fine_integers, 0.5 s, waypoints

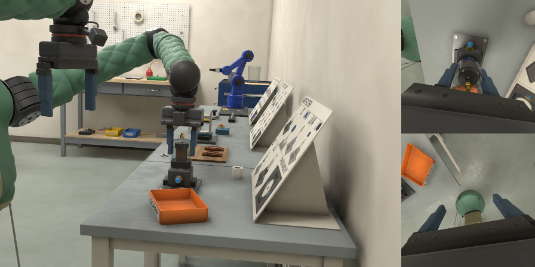R 541 -144 1060, 0 0 -100, -10 -100 0, 110. L 623 252 906, 0 0 -100, 99 12 0, 53. Camera 1039 -846 1166, -31 93 -17, 95 32 5
54119,-14446,106010,31372,-1570,30,11000,62313,25195,90641,20856,23483,9,5283

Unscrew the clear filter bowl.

54066,-14438,106027,31375,-1571,32,11000,62323,25198,90647,20793,23549,-15,6282
